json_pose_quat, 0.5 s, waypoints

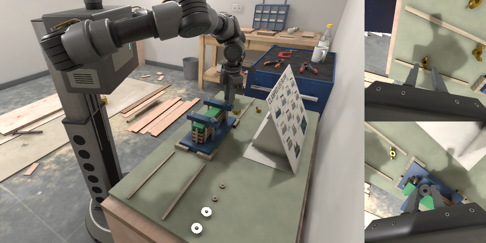R 580 5 177, 0 0 -100, 43 -90 0, 29. L 621 306 78, 0 0 -100, -30 -96 0, 32. Base. Camera 498 -843 600, -12 83 -54, 99 13 -2
{"right": {"position": [0.580, 0.005, 0.177], "rotation": [0.000, 0.976, 0.220, 0.000], "gripper": 0.029}, "left": {"position": [0.621, 0.306, 0.078], "rotation": [0.002, -0.989, 0.150, -0.002], "gripper": 0.032}, "base": [0.000, 0.000, 0.000]}

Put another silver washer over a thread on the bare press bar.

{"right": {"position": [0.580, 0.005, 0.162], "rotation": [-0.001, 0.976, 0.220, 0.001], "gripper": 0.001}, "left": {"position": [0.621, 0.305, 0.079]}}
